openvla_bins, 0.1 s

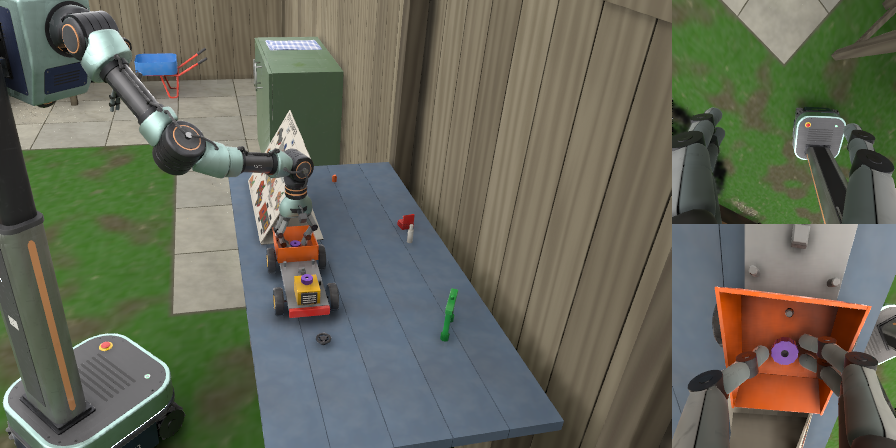R -112 50 1672, -4 86 51, -93 15 -33, 32, tips 0 -25 145, 12 24 147, -12 24 146. L -756 -405 2183, -4 86 51, 79 34 -51, 126, tips 0 75 145, 12 -74 147, -12 -74 147. Base. Camera 1778, 4 -86 -51

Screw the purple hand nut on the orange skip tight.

129 129 128 128 128 128 29 128 126 128 128 131 128 128 130 128 128 128 128 128 128 128 255 128 128 128 128 128 128 128 128 128 128 128 128
